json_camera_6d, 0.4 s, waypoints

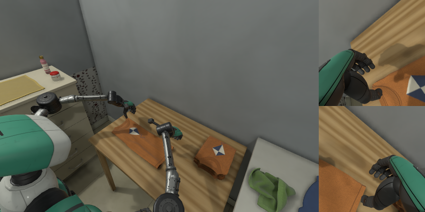R 68 204 903, -5 78 62, 61 -47 64, 52, tips 15 13 124, 21 81 125, 4 81 125, -13 81 122, -28 84 109. L -208 60 1071, -2 79 61, -61 47 -63, 49, tips 14 -15 124, 21 -79 126, 4 -79 126, -13 -79 122, -27 -81 109. Base. Camera 812, 3 -78 -63
{"right": {"position": [0.068, 0.204, 0.903], "rotation": [-0.791, -0.411, 0.453, 0.610, -0.473, 0.636], "gripper": 0.052, "thumb": [0.015, 0.013, 0.124], "index": [0.021, 0.081, 0.125], "middle": [0.004, 0.081, 0.125], "ring": [-0.013, 0.081, 0.122], "little": [-0.028, 0.084, 0.109]}, "left": {"position": [-0.208, 0.060, 1.071], "rotation": [0.791, 0.386, -0.475, -0.611, 0.474, -0.633], "gripper": 0.049, "thumb": [0.014, -0.015, 0.124], "index": [0.021, -0.079, 0.126], "middle": [0.004, -0.079, 0.126], "ring": [-0.013, -0.079, 0.122], "little": [-0.027, -0.081, 0.109]}, "base": [0.000, 0.000, 0.000]}

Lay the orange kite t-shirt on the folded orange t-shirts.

{"right": {"position": [0.066, 0.189, 0.886], "rotation": [-0.792, -0.409, 0.454, 0.610, -0.481, 0.630], "gripper": 0.063, "thumb": [0.015, 0.008, 0.124], "index": [0.021, 0.085, 0.125], "middle": [0.004, 0.085, 0.125], "ring": [-0.013, 0.086, 0.122], "little": [-0.028, 0.088, 0.109]}, "left": {"position": [-0.211, 0.045, 1.054], "rotation": [0.791, 0.388, -0.473, -0.612, 0.483, -0.626], "gripper": 0.062, "thumb": [0.015, -0.008, 0.124], "index": [0.021, -0.085, 0.126], "middle": [0.004, -0.084, 0.126], "ring": [-0.013, -0.086, 0.122], "little": [-0.027, -0.086, 0.109]}, "base": [0.000, 0.000, 0.000]}
